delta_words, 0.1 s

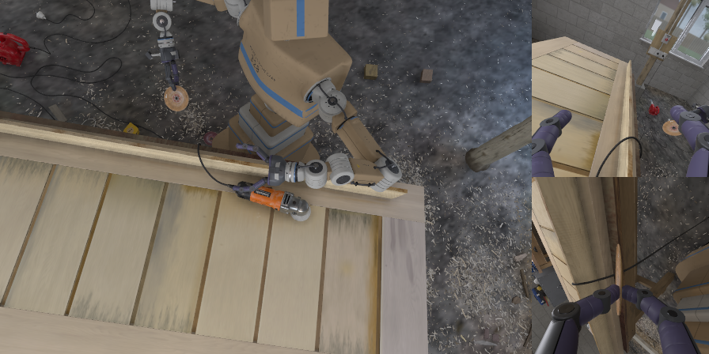R -227 1282 872, 17 68 -72, 21 69 70, 0, tips 0 -7 145, 0 7 146. L 25 1088 462, -96 25 16, 4 -42 91, 114, tips 0 66 146, 0 -65 147. Camera 2216, 9 93 37, 100 -10 0

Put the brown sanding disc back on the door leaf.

R right 11 up 31 near 45 tipnear 5 ccw 4t500521488i500468479 L left 24 down 19 away 7 tipnear 4 ccw 1 tipright 5 open 1i500500500
